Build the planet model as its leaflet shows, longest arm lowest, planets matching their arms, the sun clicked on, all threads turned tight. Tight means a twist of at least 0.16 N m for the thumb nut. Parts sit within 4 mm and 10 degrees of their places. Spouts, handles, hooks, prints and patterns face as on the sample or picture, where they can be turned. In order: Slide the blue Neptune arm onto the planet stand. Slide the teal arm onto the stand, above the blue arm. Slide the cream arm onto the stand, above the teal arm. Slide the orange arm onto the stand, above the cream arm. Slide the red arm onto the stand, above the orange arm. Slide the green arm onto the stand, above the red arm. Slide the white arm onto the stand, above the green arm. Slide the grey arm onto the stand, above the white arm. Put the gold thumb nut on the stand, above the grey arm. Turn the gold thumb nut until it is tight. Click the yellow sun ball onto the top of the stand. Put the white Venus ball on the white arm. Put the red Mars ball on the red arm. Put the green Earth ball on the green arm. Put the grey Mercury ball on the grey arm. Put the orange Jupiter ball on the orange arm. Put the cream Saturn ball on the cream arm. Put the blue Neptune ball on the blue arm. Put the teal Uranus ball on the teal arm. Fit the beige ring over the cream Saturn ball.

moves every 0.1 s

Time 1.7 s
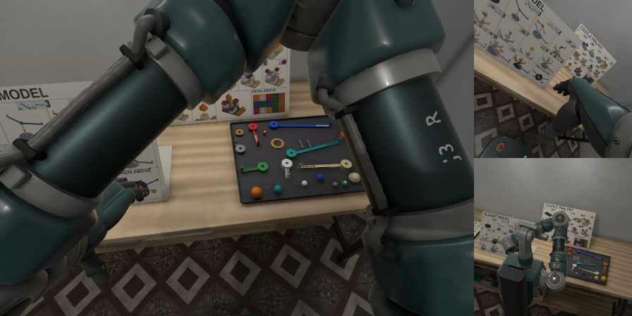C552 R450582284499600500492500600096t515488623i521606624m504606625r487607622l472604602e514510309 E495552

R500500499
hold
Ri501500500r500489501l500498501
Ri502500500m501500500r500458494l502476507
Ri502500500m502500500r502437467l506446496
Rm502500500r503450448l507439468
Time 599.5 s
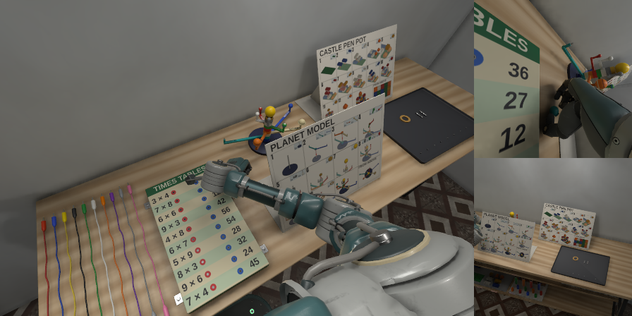C554 R500675357537593496511500599020t517522606i517572608m507544574r490540566l478539560e555622297 E474554

R500500500
hold
hold
hold
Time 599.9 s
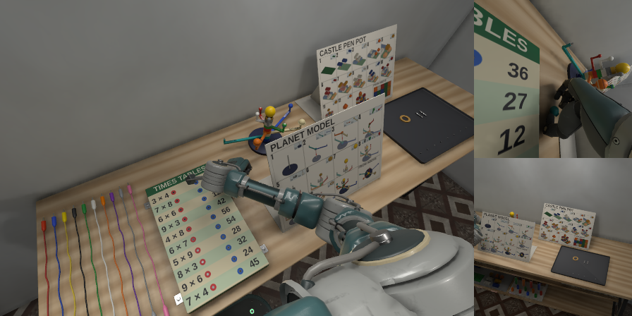C554 R500675357537593496511500599020t517522606i517572608m507544574r490540566l478539560e555622297 E474554

hold
R497499496500495500500e505496502
R495498494500490500500e509495502
R495498493500487500500e512495501
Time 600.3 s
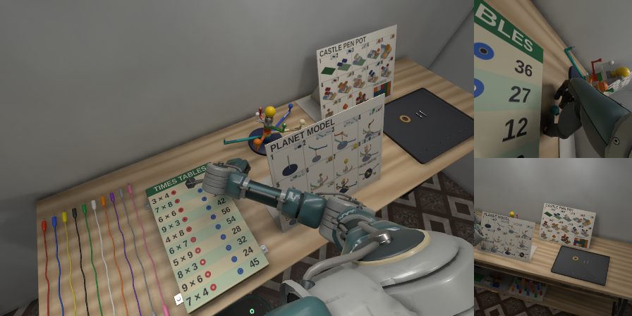C554 R499675356537593499503500600020t517522606i517572608m507544574r490540566l478539560e557621297 E474554

R496499493500487500500e513496500
R497499492500487500500
R497499492500487500500
R498500492500487500500
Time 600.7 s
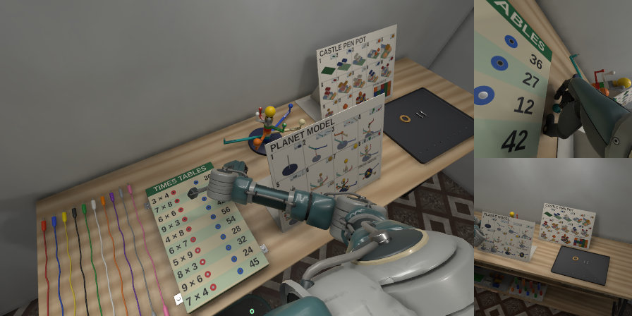C554 R498674354537593506485500599020t517522606i517572608m507544574r490540566l478539560e562620297 E474554

R499500492500487500500
R500500492500487500500
R501500493500488500500
R502500495500492500500
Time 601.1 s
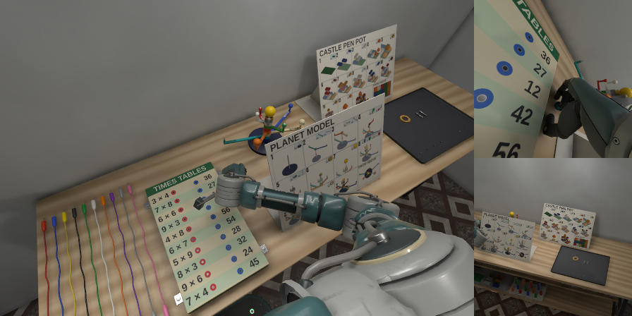C554 R498675352535593512468500595020t517522606i517572608m507544574r490540566l478539560e567617297 E474554

R503500496
R502499497
R502498497
R502497497
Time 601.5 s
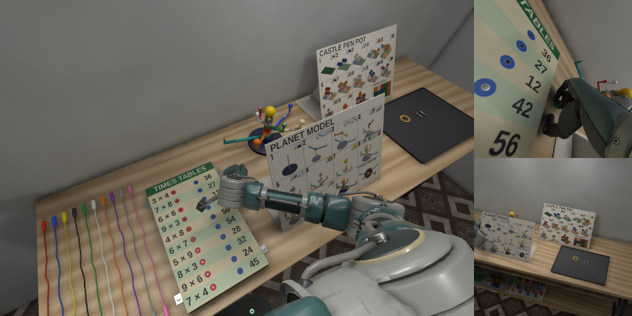C554 R499674351535593513467500594020t517522606i517572608m507544574r490540566l478539560e570616296 E474554

R502498497
R502498497
R502498497
R502497497
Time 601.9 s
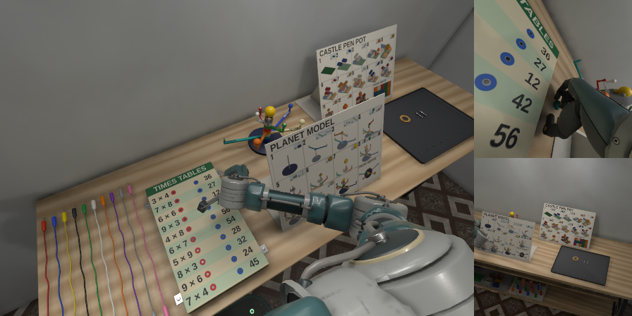C554 R500674350535593513467500594020t517522606i517572608m507544574r490540566l478539560e571616296 E474554

R502497497
R502498497
R502498497
R501499498
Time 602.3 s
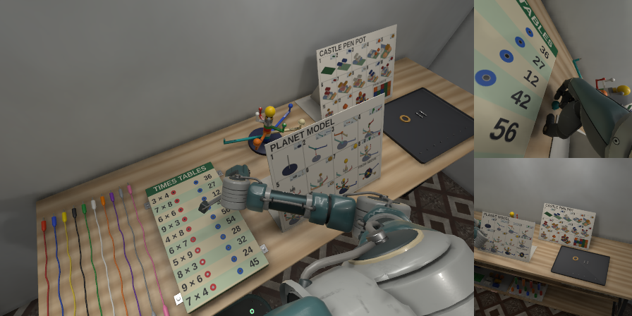C554 R501673350535593513467500594020t517522606i517572608m507544574r490540566l478539560e572615296 E474554

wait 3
R500499499
R500495499e502493502
R500487499e502485502
R499478499e501478501
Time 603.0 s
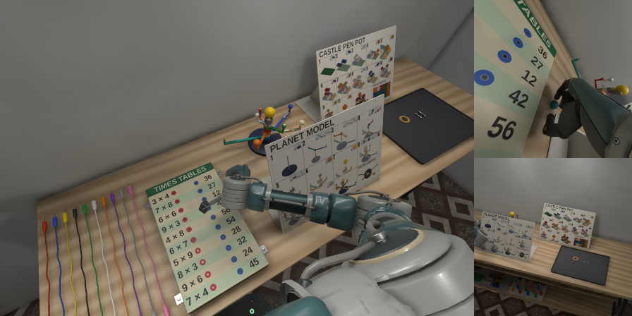C554 R501673349535593513467500594020t517522606i517572608m507544574r490540566l478539560e572615296 E474554

R499472499e501475500
R499470499e502474501
R500473499e502475501
R500476499e502476500
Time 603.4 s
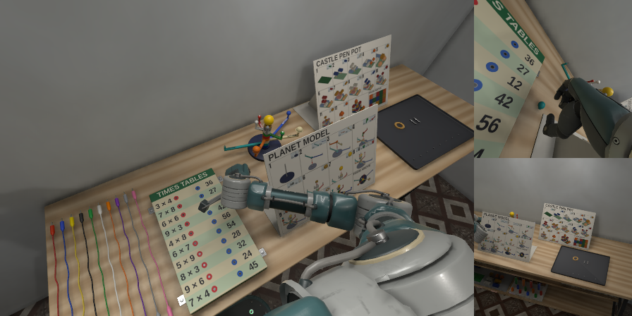C554 R501671349535593513467500594020t517522606i517572608m507544574r490540566l478539560e572615296 E474554

R500477499e501477499
R500479499e501477499
R500485499e500480499
hold
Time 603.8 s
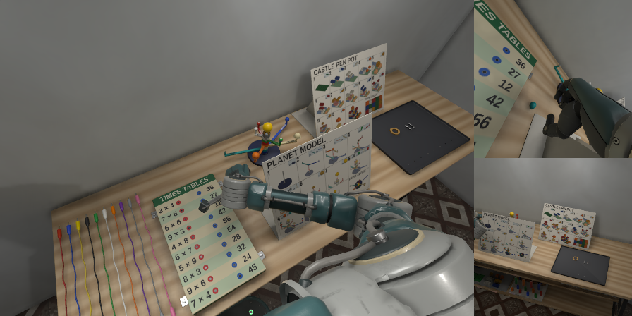C554 R501672349535593513467500594020t517522606i517572608m507544574r490540566l478539560e572615296 E474554

hold
hold
hold
hold
R499499499
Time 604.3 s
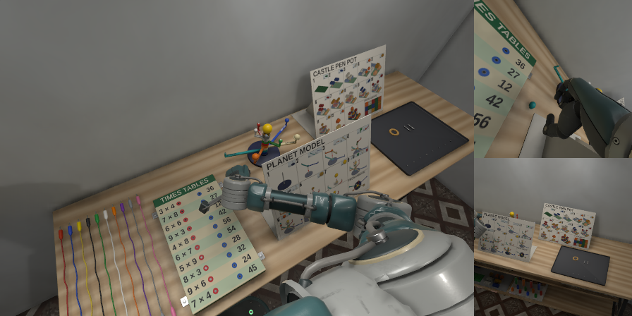C554 R501673349535593513467500594020t517522606i517572608m507544574r490540566l478539560e572615296 E474554

Re499507490
R498499499e496514480
Re494518474
R499499499501500500500e493516475
